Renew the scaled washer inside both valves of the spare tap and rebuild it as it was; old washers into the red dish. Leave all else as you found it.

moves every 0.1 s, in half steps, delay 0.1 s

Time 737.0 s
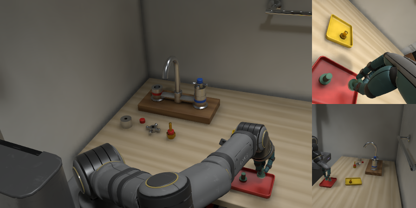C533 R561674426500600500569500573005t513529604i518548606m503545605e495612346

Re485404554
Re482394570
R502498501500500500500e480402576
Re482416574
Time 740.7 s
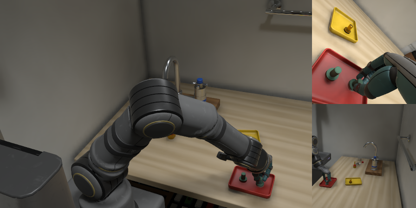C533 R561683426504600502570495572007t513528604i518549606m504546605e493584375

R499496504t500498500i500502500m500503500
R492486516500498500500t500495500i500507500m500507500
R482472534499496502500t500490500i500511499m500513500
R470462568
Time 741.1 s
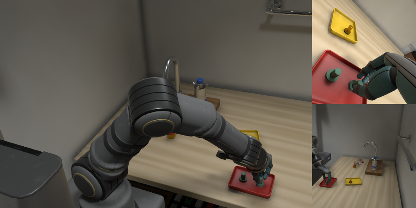C533 R560682427504600503569495572015t513525604i518553606m504551605e493584376

R464460597499498504500t500494500
R473470618
R486482624497500503500
R506492616497500503500
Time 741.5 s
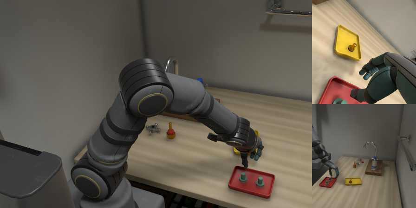C533 R555677441503600502569497573031t512517604i518561605m504561605e489579386

R522496607
R534498597499500504500
R539504582
R540512567
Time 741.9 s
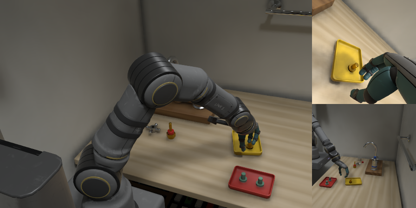C533 R558676457501600500568499573032t512517604i518561605m504561605e493581396

R531516545
R520512526
hold
hold
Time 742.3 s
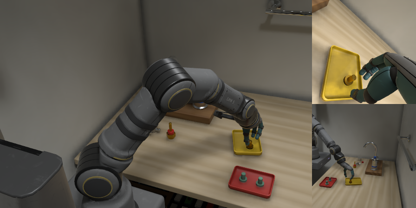C533 R563678464500600500568500573032t512517604i518561605m504561605e500586399

hold
hold
R500502513497500501500t500504500i500498500m500497500
R501508522t500505500i500496500m500495500
R500516523t500505500
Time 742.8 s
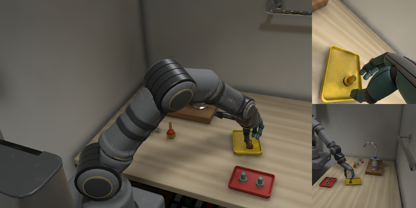C533 R563678465500600500568500573031t512517604i518561605m504561605e500587400

R501522515i500497500
R500522506t500502500i499500500
R499520502t501506499i500497500m500498500
R499514502t500499500i500501500m499500500
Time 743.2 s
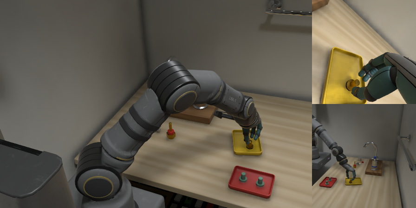C533 R563681468500600499568501573022t513522604i518557605m504556605e502589401

R500508500t500503500i500498500m500498500
Rt500498500m500501500
Rt500499500
Rm500501500
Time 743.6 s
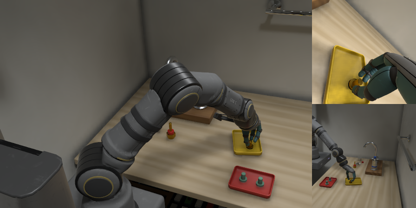C533 R563683468500600499568501573019t513524604i518556605m503555605e503590401

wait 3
Rt500504500i500497500m500495500
hold
Ri500497500m500495500
Rt500503500i500496500m500495500
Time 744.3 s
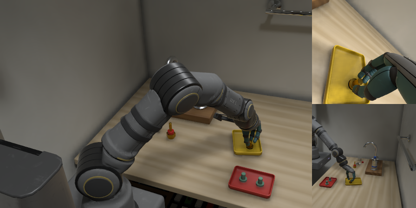C533 R563683468500600499568501573014t513526604i518553605m503552605e503590401

Rt500503500m500495500
Rt500503500i500496500m500495500
Rt500503500i500496500m500495500
Rt500499500i500501500m500495500
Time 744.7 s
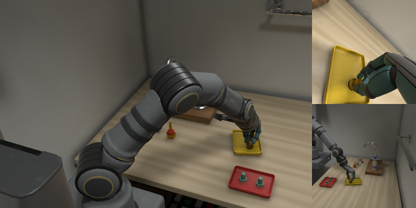C533 R563683468500600499568501573008t513528604i518550605m503547605e503590401

Rt500502499i500499499m500499499
Rt500507498i500496499
Ri500495499m500499499
Rm500498499
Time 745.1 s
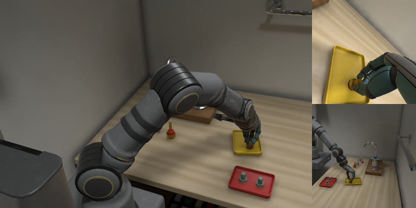C533 R563683468500600499568501573006t513529604i518550605m503546605e503590401

Ri499495498
Rt501506498i499494498m500497498
Rm500498499
Rt501507498
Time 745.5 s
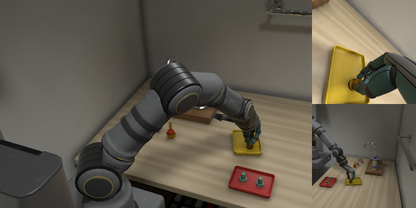C533 R563683468500600499568501573005t513529604i517549605m503544604e503590401

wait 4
R500500500
hold
hold
R496486499e498496487
R489470496e492488476
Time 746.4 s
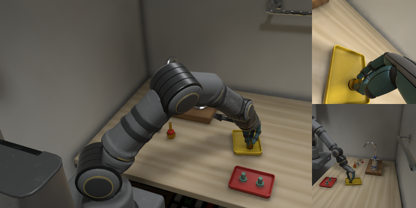C533 R563683468500600499568501573005t513530604i517549605m503544605e503590401

R467442491e472468460
R440418483500502500500e448450450
R414404478
R397400474
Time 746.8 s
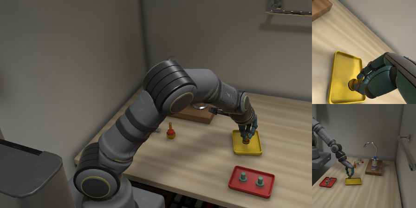C533 R558674466500600500569500573005t513530604i517549605m503544605e500586397

R394408476t501508498i500493498
R398418477t501509497i500492497
R405428481t501510497
R414438485e400470476
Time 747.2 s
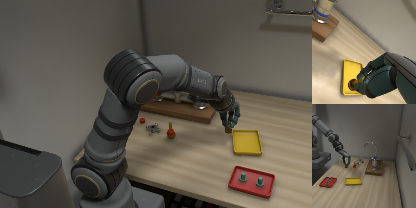C533 R542660462500600500569499572004t513530604i518549605m503544605e483576390

R419446489i499492497e424484463
R423446490499502502500t502510497e448496442
R412432492499502502500
R400416495
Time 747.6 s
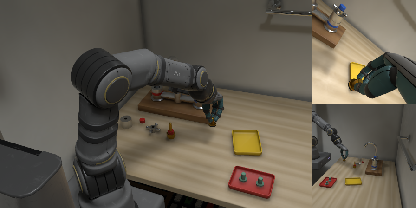C533 R529651460500600500569501572004t512530604i518549605m503544605e470572385

R389406497500502500500
R382404503
R374420515
R367438528500502500500
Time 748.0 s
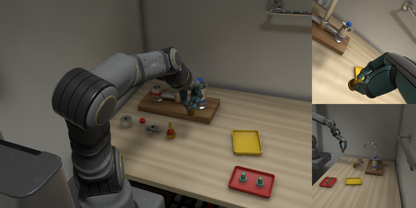C533 R512638460500600500570500571004t513530604i518549605m503544605e464574371

R366462548e490498503
R371480567500502500500
R386492589
R403496608499502502500
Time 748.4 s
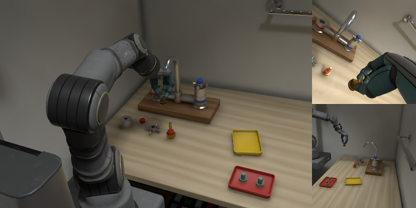C533 R492632467501600499571500570004t513530604i518549605m503544605e462574370

R424500626
R445500638501502503500
R466502645
R482504648
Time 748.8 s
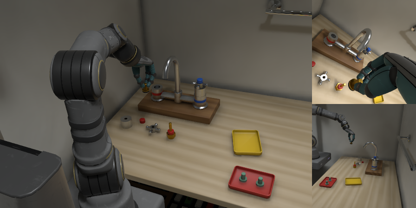C533 R480631486500600499572501569004t513530604i518549605m503544605e459570387

R497518647
R508536645502502501500
R517558638
R524576631
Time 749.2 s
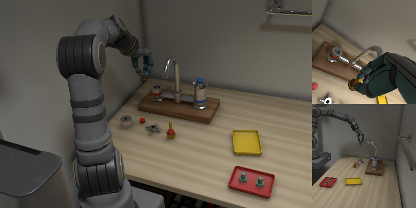C533 R479634509499600499573501569004t513530604i518549605m503544605e456572409

R528588624
R532594619503502499500
R535596616
R537594613i499491497m501499500
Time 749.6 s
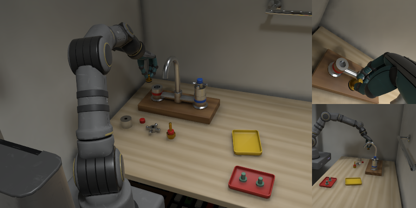C533 R482648528499600499573502568004t513530604i518549605m503544605e456581430

R536582597
R530564578
R521540550
hold
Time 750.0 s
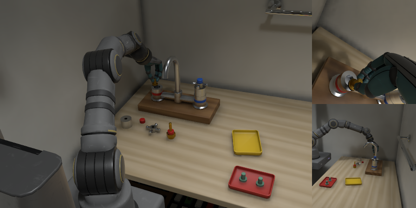C533 R487660543499600499574501568004t513530604i517549605m504545605e458596446

Rt502506498i500493497m500499500
hold
hold
Rt501507498
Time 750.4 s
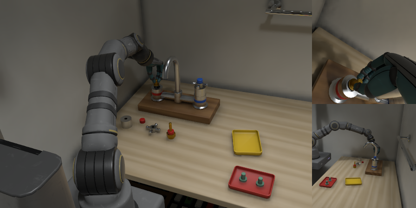C533 R487662545500600500573501568005t513529604i517549605m504544605e459600449

hold
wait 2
R503496497
hold
hold
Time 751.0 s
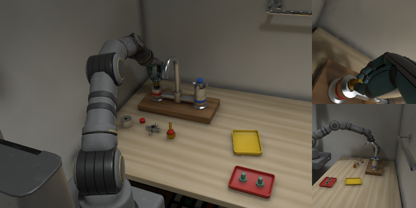C533 R488662545500600500573500568005t513529604i518549605m504544605e459600449

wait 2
R500502500499500497500
R500506500498500495500
R500508500
R500508500497500497500
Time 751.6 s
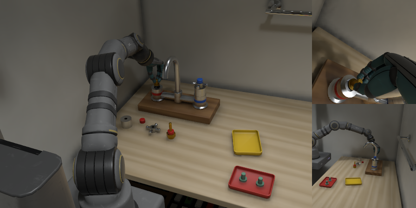C533 R488662545501600499574500568005t513529604i518549605m504544605e459600449

R502512501
R502518501
R502522501
R501522498
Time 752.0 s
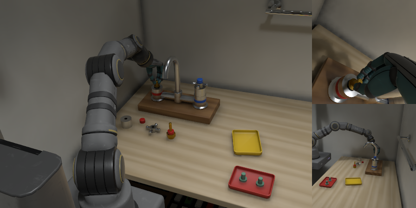C533 R488664545502600498574500568005t513529604i518549605m504544605e459602450

R501516498
hold
hold
hold
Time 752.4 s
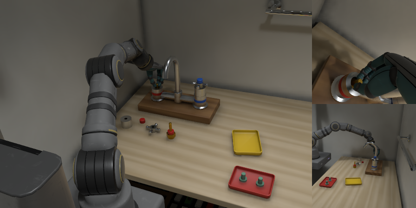C533 R488667545502600498573500568005t513529604i518549605m504544605e458602450

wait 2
R503500499500498500500t501504499i500497499
Rt500501500i500499500
R503500499500496500500t500499500i500501500m500501500
Rt500498500i500502500m500502500
Rt500498500i500502500m500503500
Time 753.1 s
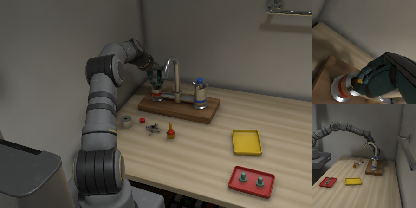C533 R488667545502600498573500569006t513528604i518550605m504544605e458602450

R500496500500500500500t500497500i500503500m500504500
R499486497500502500500t500492500i500509500m500513500
R493470491500504500500t500487500i500514500m500518500
R481446470t500483500i500518500m500520500
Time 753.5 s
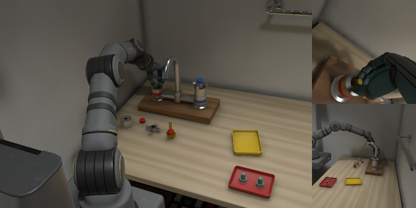C533 R488667545502600498572500569014t513525604i518553605m504549605e458602450

R468424446502500501500t500481500i500519500m500520500
R459408424t500485500i500514500m500515500
R456404408501498503500m500510500
R460406397499496502500
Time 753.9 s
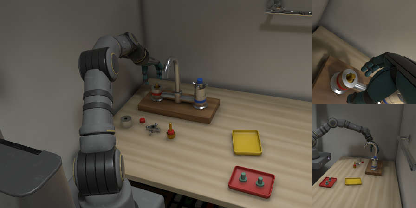C533 R484657539502600499573499568056t513505605i518575605m504573605e456593443

R469406389
R485406385499496502500
R499408383
R519408386499496502500
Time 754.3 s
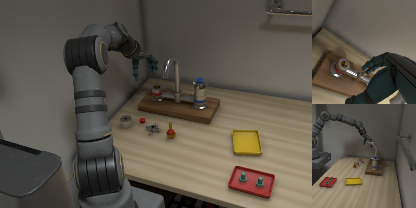C533 R478643523502600499572499570064t513501605i518578605m504578605e454579426

R535414387
R557428391499496502500
R574454392
R585498403499496502500
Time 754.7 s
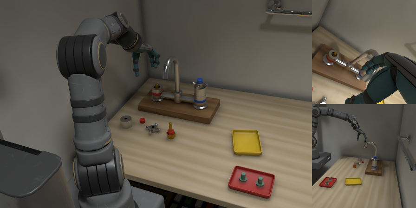C533 R482629505501600500570499571064t513501605i518578605m504578605e457571407

R586540418
R570576440
R547596462499498502500
R526608480
